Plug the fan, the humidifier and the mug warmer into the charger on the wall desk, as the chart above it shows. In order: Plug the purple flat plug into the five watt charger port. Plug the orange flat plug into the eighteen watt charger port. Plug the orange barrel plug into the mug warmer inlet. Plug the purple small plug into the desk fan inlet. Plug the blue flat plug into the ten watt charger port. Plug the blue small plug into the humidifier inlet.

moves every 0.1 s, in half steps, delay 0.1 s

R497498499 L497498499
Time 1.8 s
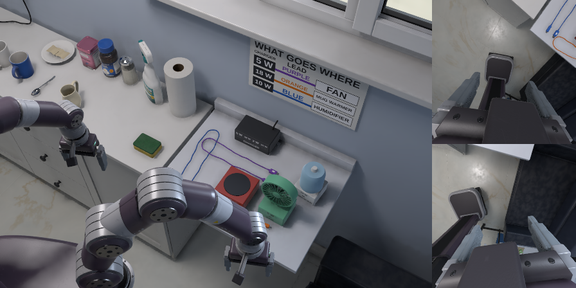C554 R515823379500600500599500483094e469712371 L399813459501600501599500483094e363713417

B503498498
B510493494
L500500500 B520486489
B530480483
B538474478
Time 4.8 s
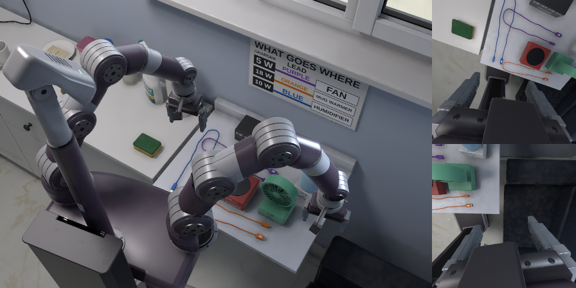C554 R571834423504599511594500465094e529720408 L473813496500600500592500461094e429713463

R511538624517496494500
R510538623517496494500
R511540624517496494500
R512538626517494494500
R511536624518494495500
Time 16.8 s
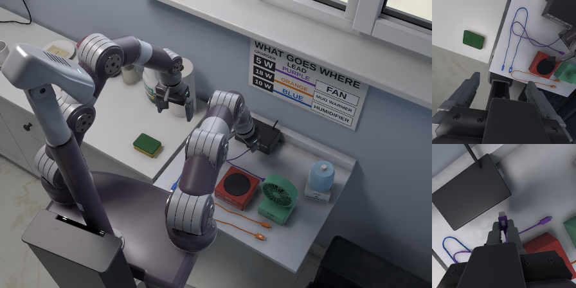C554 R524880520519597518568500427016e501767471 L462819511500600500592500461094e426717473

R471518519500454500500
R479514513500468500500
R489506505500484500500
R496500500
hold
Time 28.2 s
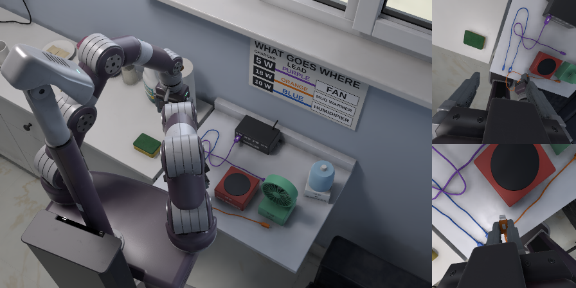C554 R481878481518598512558499419016e473755455 L462819511500600500592500461094e426716473

R541498578502464499500
R548496577502474499500
R548492574503482496500
R551490571503486496500
R558492567504490498500
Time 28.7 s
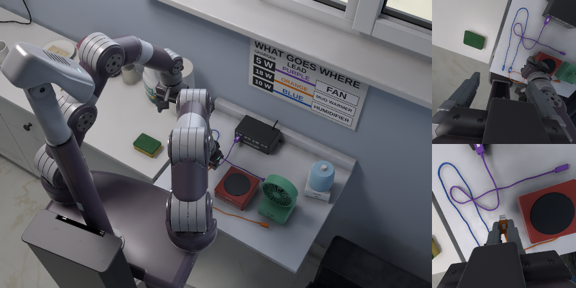C554 R493878503515597518579500438016e484756468 L462819511500600500592500461094e426716473

R565496559502494499500
R573502548502494499500
R579510537502494499500
R582514530503496496500
R581518524503496496500
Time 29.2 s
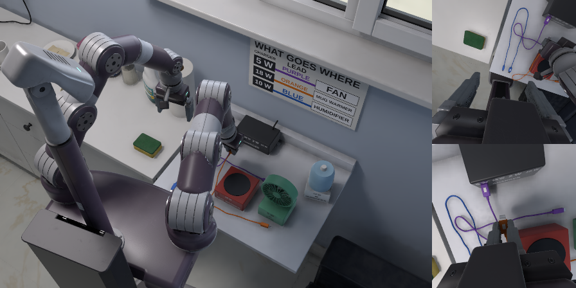C554 R512879517514597520583500444016e498762474 L462819511500600500592500461094e426716473

R569516517502496499500
R551512512
R528506506
R510500502
hold
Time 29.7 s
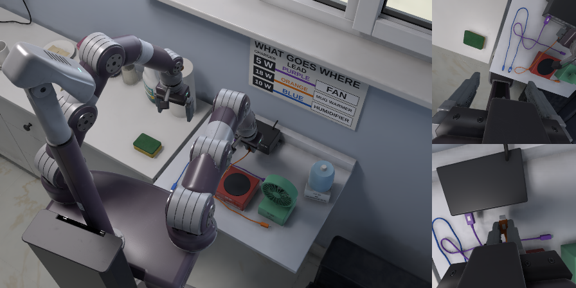C554 R526883521514597521584500445016e505768473 L462819511500600500592500461094e426716473

hold
hold
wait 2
R500498500
hold
hold
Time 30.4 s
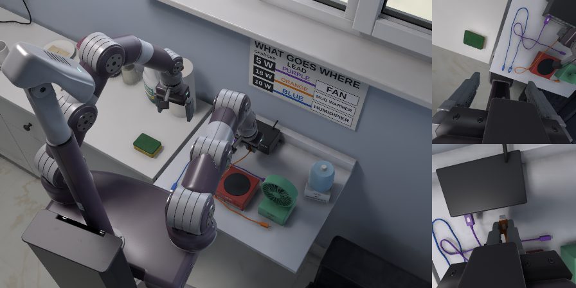C554 R526883521514597521584500445016e505768473 L462819511500600500592500461094e426716473

hold
R479500511
R459504525
R458512528
R466518526
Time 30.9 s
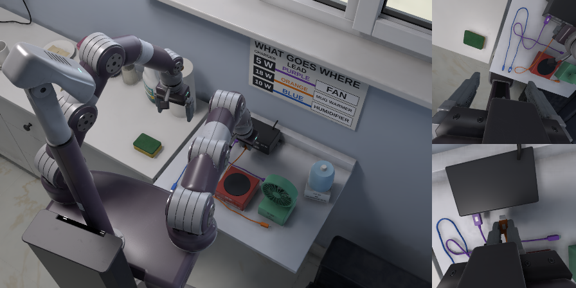C554 R520885525514597521584499445016e501771475 L462819511500600500592500461094e426716473

R483522520
R500520513
R505510506
hold
hold
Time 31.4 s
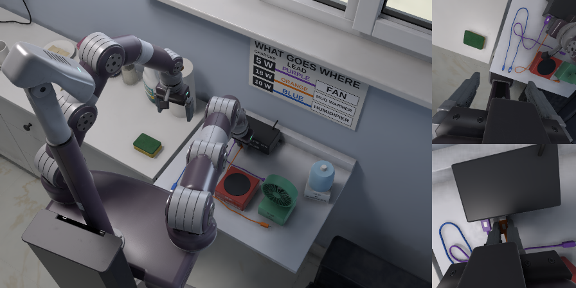C554 R519889529514597521584500445016e499778475 L462819511500600500592500461094e426716473

hold
hold
R502496499
R504496503
R505498506
R507496510
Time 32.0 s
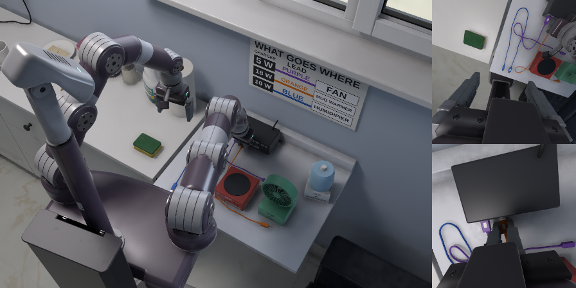C554 R519889530514597521584500445016e500778475 L462819511500600500592500461094e426716473

R505496511
hold
hold
R505496506
hold
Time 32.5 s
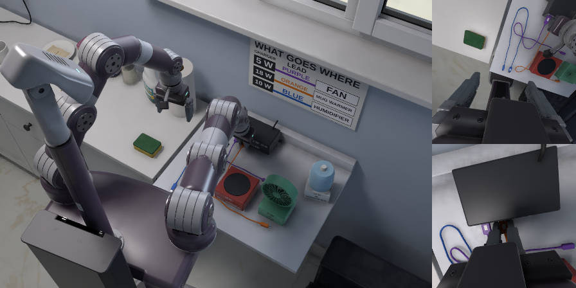C554 R520889530513597520584500445016e500780475 L462819511500600500592500461094e426716473

hold
R508496512
R511496517
hold
hold
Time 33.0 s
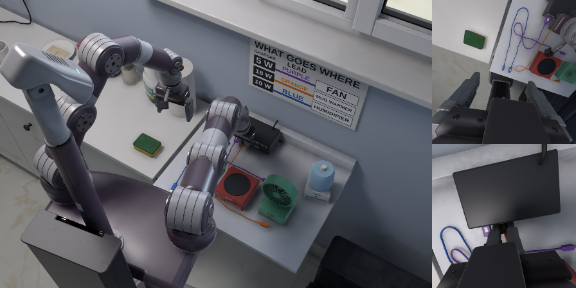C554 R520889531513597520584500445016e500781475 L462819511500600500592500461094e426716473

hold
R503496505
R499496498
hold
R498496496
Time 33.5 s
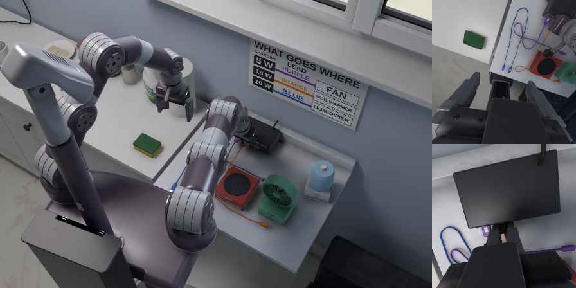C554 R520889531514597521584500445016e500780475 L462819512500600500592500461094e427716473

hold
hold
R499496498500500500515
R499496498500500500510
R498494496 L500500496500502500460
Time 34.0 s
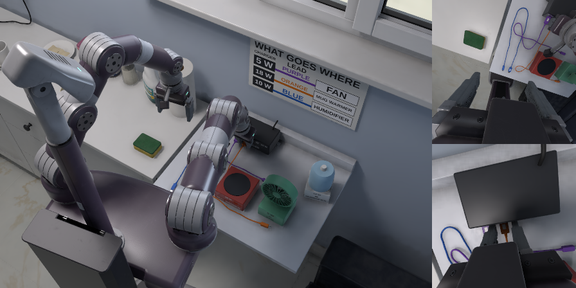C554 R520889531514597521584500446027e500780475 L462819511500600500592500461094e426716473

R493474490 L512512483504512498460
R491448482500496500500 L528528466505522497460
R493426463495480503500 L543542447507532496469
R494412443489464505504 L552552434510542493500
R496402430485452505500 L560558427511548490500
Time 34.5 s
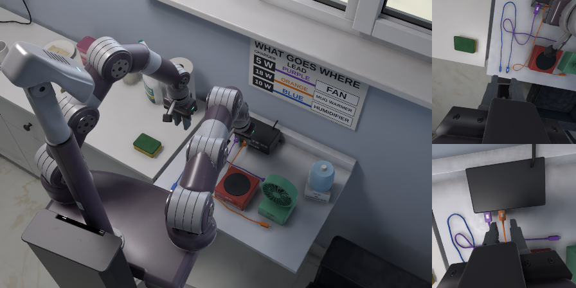C554 R519874524510597520591500458030e501760473 L471828501503600505580501440025e433719469

R498396425482446505500 L565558425508550489500
R497394423482446505500 L567560424508548489500
R497396423481446503500 L567560428507548487500
R499400427480448501500 L570560429504548487500
R501408430482452500500 L571560428504548487500
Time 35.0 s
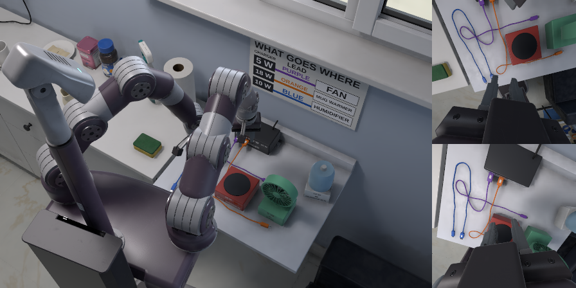C554 R519846504500600508600499508030e503732460 L490845481515598509544501410025e448730461

R501428444486462498500 L571560428504548485500
R500448460488472499500 L571560428502546486500
R499472480 L575560431502546486500
R497490495496496500500 L578560432501546484500
L579560434499546485500
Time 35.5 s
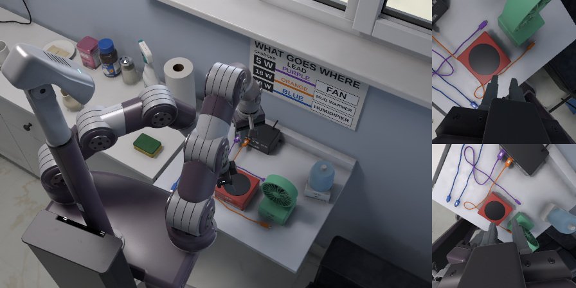C554 R519834495500600501596500529030e501723453 L511863462529596501501501400025e460748453

L578558436497546486500
L577556444495546485500
L573552454495542485500
L560540468496534487500
L542526481497524490500
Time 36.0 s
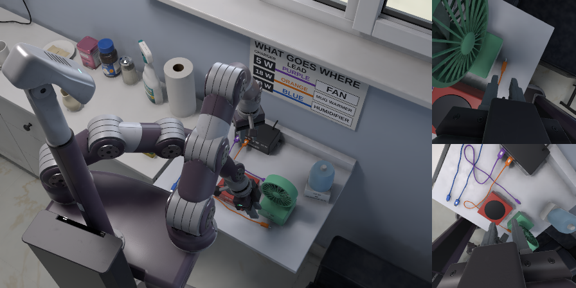C554 R519834495500600500596500529030e501723453 L530878448536592485463500407025e464774449

L521510492497512495500
L505500497498504496500
hold
hold
hold
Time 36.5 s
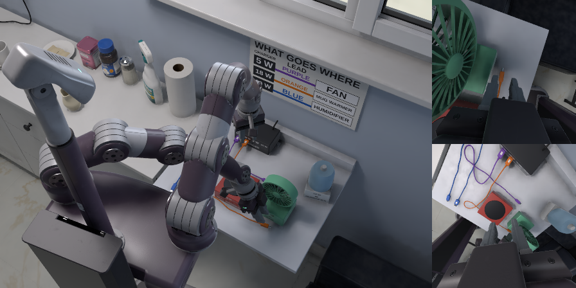C554 R519834495500600500596500529030e501723453 L533880447538591482457500410025e464778449

hold
L503520496500498500500
L506540495
L505544497500498500500
L502540499
L499536498
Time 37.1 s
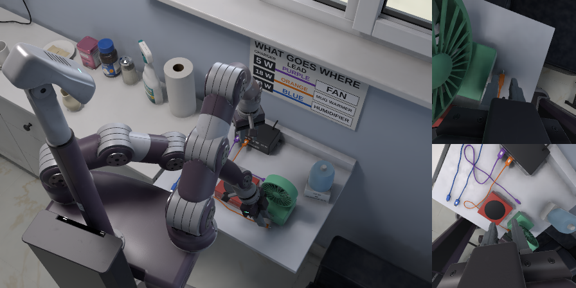C554 R519834495500600500596500529030e501723453 L535888447537591482459500409025e465788448

L497530499
L497524499
L497518499
hold
hold
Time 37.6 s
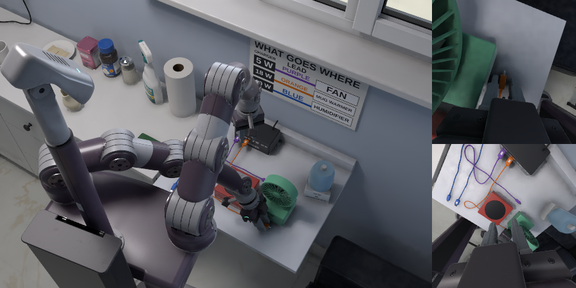C554 R519834495500600500596500529030e501723453 L535894446538591483459500409024e464793448

hold
hold
L499510498
L499506498500500500476
hold
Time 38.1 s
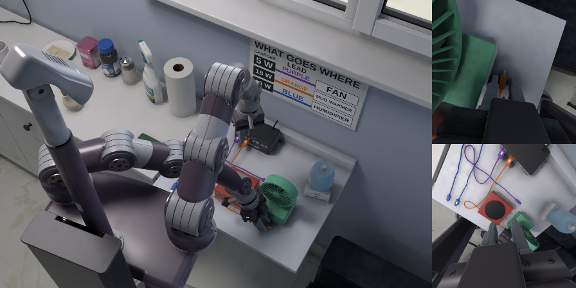C554 R519834495500600500596500529030e502723453 L535894447538591483459500409021e464793448

L499506498
hold
hold
hold
R496514496503484501500 L493482499504494507500
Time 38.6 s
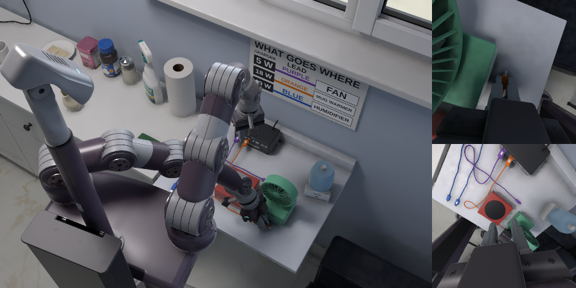C554 R519834495500600500596500529030e501723453 L535894447538591483459500409011e464793448

R493532490505468502500 L483456502507486519500
R488548486508454503500 L458442505509468531500
R482558482509442504500 L431442510511448539500
R479564481510436506500 L416452515509438536500
R478568479509436509500 L411466518505436527500
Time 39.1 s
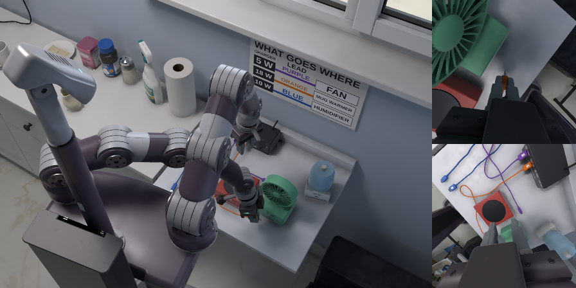C554 R516848491495600506572500569030e505729457 L522882449516599499494500400011e468772445

R481568480507434510500 L411478524501438515500
R481566480507434510500 L414488530502440504500
R483562479505440511500 L423494534505444493500
R485556479504446509500 L433496536508448485500
R487548482504454507500 L443500533511452481500
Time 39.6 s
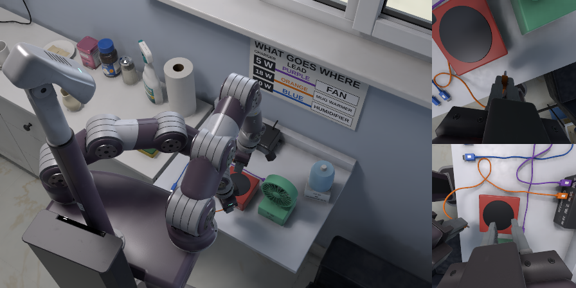C554 R512867486482598503521500598030e511744462 L501879458515598509547501412011e462760448

R488536486501462506500 L455504527513460482500
R489530487501468506500e504516504 L461506524516464483500e418536479
R492528488503472505500e505516506 L463506525518464482500e424538478
R492530488500472504500e509516504 L466510526515464486500e442536482
R492530488500472504500e505532511 L469514522513462489500e470530488
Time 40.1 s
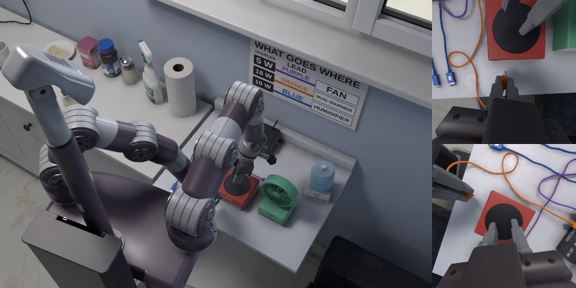C554 R510876482476597497489500599030e514753465 L491881465524593528576501435011e442768443

R494522492499480503500e504524507 L478512513508472494500e489520492
Re502510504 L489504505504488498500
R497498499500498500500
hold
hold
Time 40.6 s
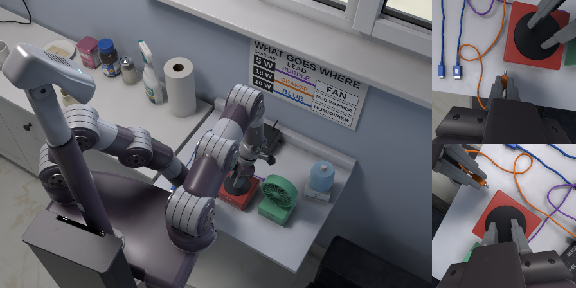C554 R509879481475597495479500598030e514756466 L488883467522591534584501445011e441770442

hold
R499510498 L516508492
R499522498 L535518485
R500522500 L542522481500498500500
R500516500 L542520481
R497508499 L535514489
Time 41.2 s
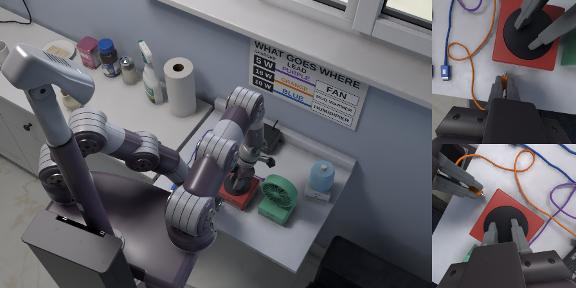C554 R509883482475597494479500598030e515760467 L496887464521591535584501446011e448776440

L526508498499500498500
L514504502
hold
L500498500
hold
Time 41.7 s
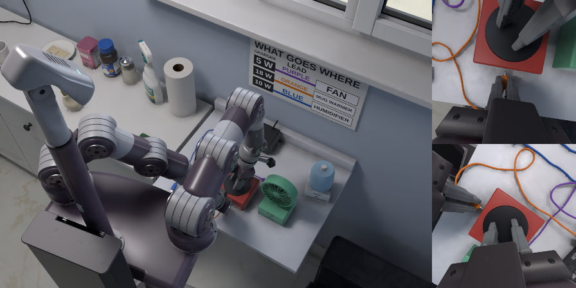C554 R509883482475597495479500598030e515760467 L501889464522591534584501446011e451779440

hold
R497510499 L503498501
R497512499 L506496504
R497514499 L506496508
L505498511e507500505
L508498512501500497500e505500506
